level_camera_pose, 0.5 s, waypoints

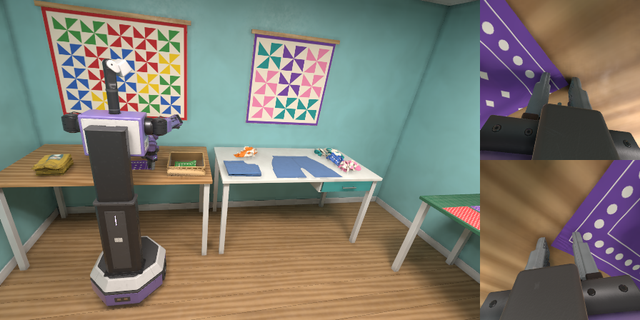R -687 865 1867, -3 100 -5, -52 -5 -85, 36. L -649 867 1712, -6 100 4, 85 7 -52, 30. Base. Camera 881, 4 39 92, 100 -9 0
R328716717497600495448495415036 L338717678494600504585507448030 B500500500

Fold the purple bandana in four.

L337717679494600503585507448017
